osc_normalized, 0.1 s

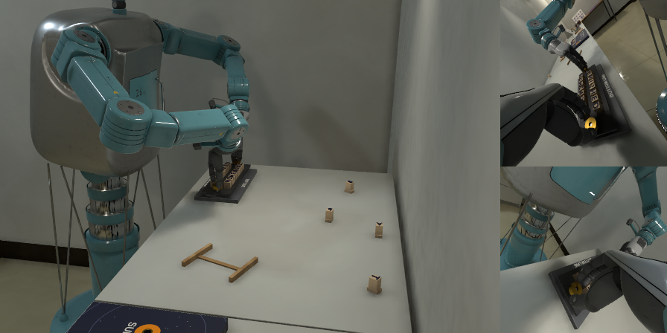R 386 -113 59, -4 6 -100, -42 90 7, 28, tips 15 25 125, 23 68 125, 6 68 126. L 383 114 59, 1 -6 -100, -31 95 -6, 28, tips 15 -25 124, 24 -68 126, 7 -68 125. Base. Camera 762 -1433 564, -20 93 -32, 98 21 0

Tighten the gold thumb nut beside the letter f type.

[0.000, 0.000, 0.000, 0.007, 0.001, 0.253, 0.41, 0.000, 0.000, 0.000, 0.000, 0.000, 0.000, 0.000, 0.000, 0.000, 0.000, 0.004, 0.005, -0.001, -0.011, 0.260, 0.41, 0.000, 0.000, 0.000, 0.000, 0.000, 0.000, 0.000, 0.000, 0.000, 0.000, 0.000, 0.000]
